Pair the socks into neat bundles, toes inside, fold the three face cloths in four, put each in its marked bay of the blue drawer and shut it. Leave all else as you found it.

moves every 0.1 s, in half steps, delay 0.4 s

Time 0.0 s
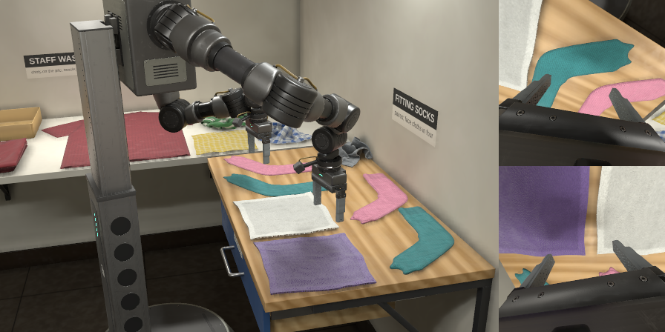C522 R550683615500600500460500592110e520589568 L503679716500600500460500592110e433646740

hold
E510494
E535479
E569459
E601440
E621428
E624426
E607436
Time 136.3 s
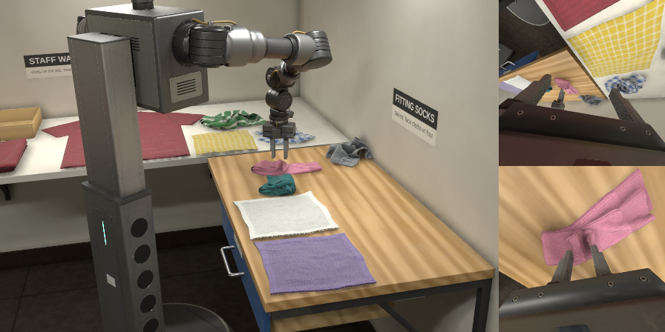C522 R523688745500600500596500472034e549583701 L439655811550582473548500588109e343582827

R568504510500468500500
R574504512500468500504
R581506512500468500500
R582506515500470500500e494496508
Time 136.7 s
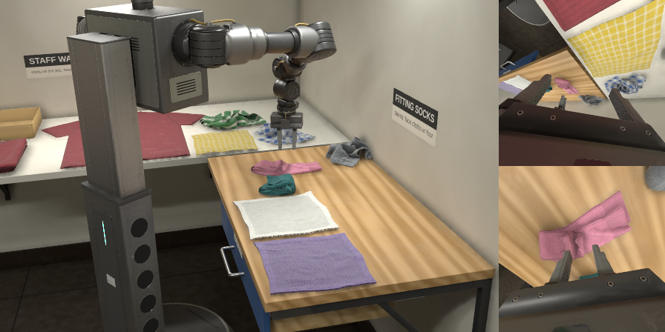C522 R532683746500600500599500487039e551579699 L439655811550582473548500588109e343582826

R565508510501478498500e494496511
R542504507501486498500e495498509
R518502503
hold
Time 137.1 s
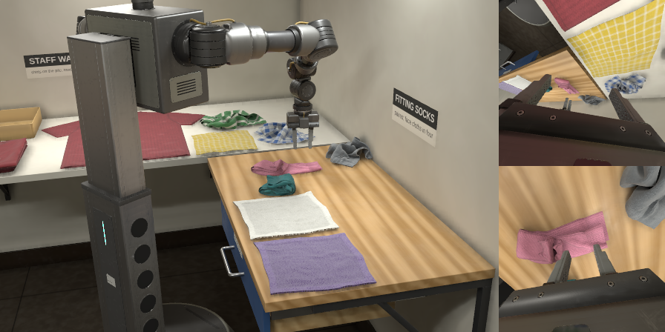C522 R547684749500600500600500510043e551578700 L438655811550582473548500588109e343583826

hold
hold
R501506498499500502500
R500516500499500504500
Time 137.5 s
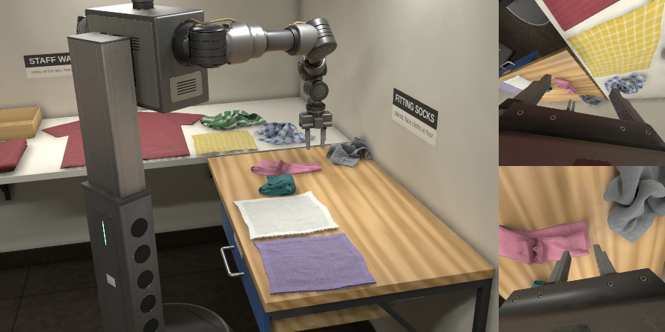C522 R555685750500600500598500518043e550578701 L439655811550582473548500588109e343582827

R497530500500500507500
R496542499500500507500e493548502
R496550499498500509500e488558503
R497552498498500509500e484552508
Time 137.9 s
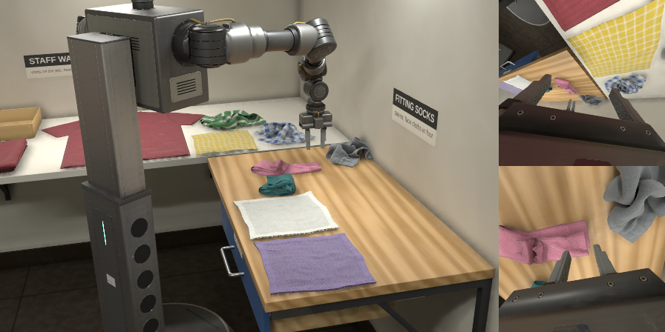C522 R555686750499600500598501518043e550579701 L439655811550582473548500588109e343582827

R500550500500500507500
R500546500
R498536499
R499524502
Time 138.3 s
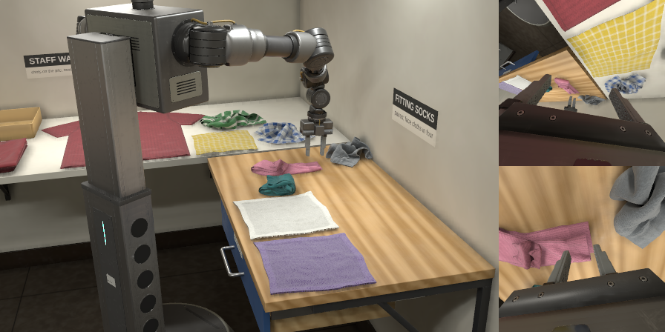C522 R554694750494600499598507518043e547589702 L439655811550582473548500588109e343582827

R500512500
hold
hold
hold
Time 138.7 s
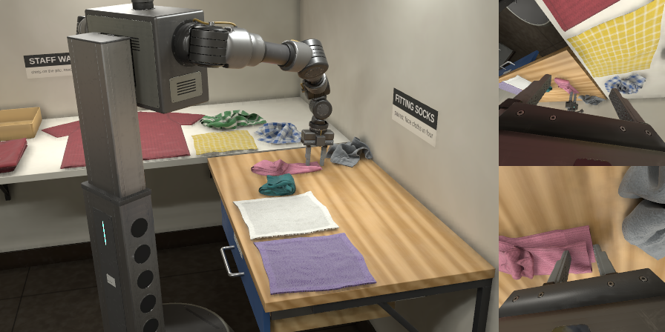C522 R554703750491600498598509518043e544595704 L438655811550582473548500588109e343582827

hold
R497508498499500502494
R494508498499500502487
R490506497
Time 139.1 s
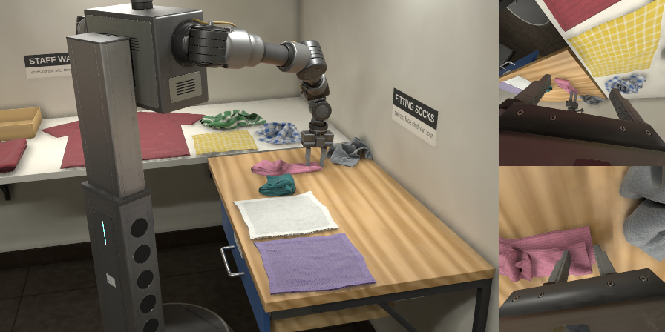C522 R554703750492600499598508518043e544595704 L438655811550582473548500588109e343582827

R488506496499500502480
R488506496
R490504497500500500493
R488504496
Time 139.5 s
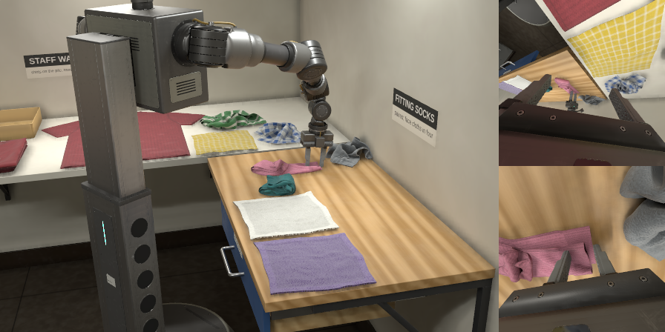C522 R554703750492600498598508518030e544595704 L438655811550582473548500588109e343582827

R491504495500500500493
R491504495
R492504497499500502495
R492502497499500502495
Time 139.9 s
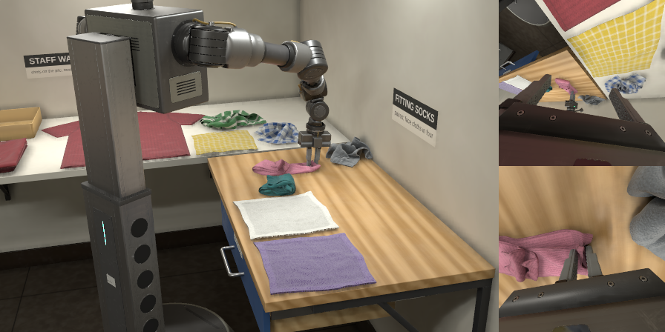C522 R552703750492600498598508518017e545595704 L438655811550582473548500588109e343582827

R494504498
hold
hold
hold
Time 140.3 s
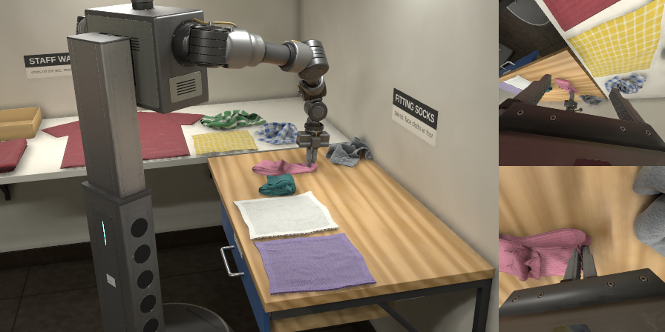C522 R550703749492600498598509518006e545594703 L438655811550582473548500588109e343582826

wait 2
R497498500500502497500
R496490499500504493500
R492478501501506486490
R487466500500508480500
R483462499500510480500
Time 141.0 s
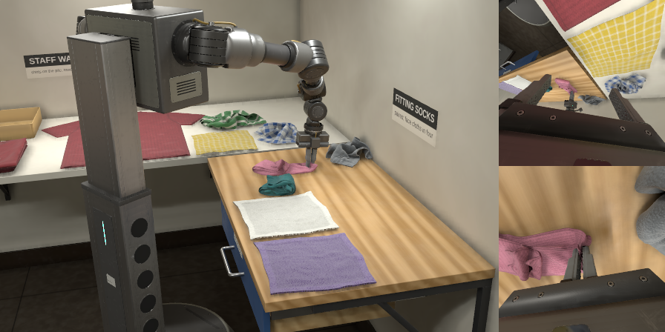C522 R550703749492600498598508517006e546594703 L438655811550582473548500588109e343582827

R478462499499510484500
R474466498497510488500
R471468498497510490500
R468474498499510492500
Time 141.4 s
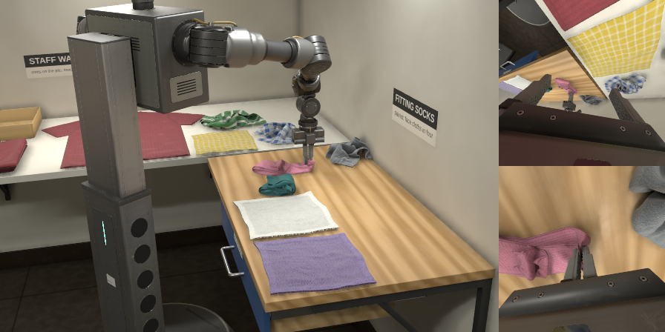C522 R547697749504600499599496512005e548589702 L439655811550582473548500588109e343582826

R466476499499510492500
R463476499499510492500
R461480498499508492500
R461484498499508492500
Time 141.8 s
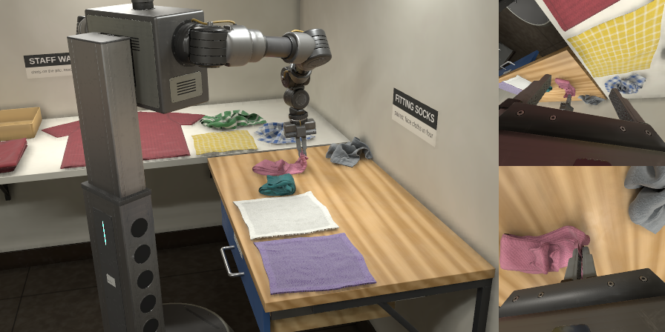C522 R542691749511599497599489505005e547585704 L439655811550582473548500588109e343582826

R460488499499510492500
R458492498499510492500
R458496498499510492500
R457498497499510492500
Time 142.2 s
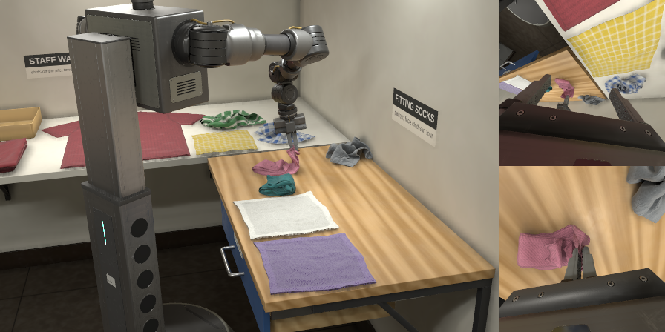C522 R534686748517598496599483499005e545583707 L438655811550582473548500588109e343582827

R458500498499510492500
R458504498500510490500e465494536
R458508498500510490500e454494543
R463516499501510488500e455504539
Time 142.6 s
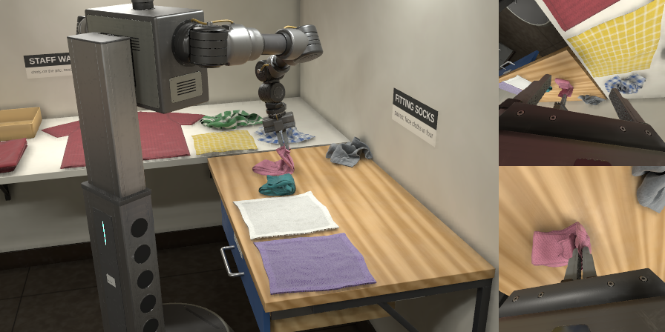C522 R526685748522597494597477492005e540584713 L439655811550582473548500588109e343582827

R466522499501512488500
R474532498500512487500
R483532499501512488500
R488530499502510491500
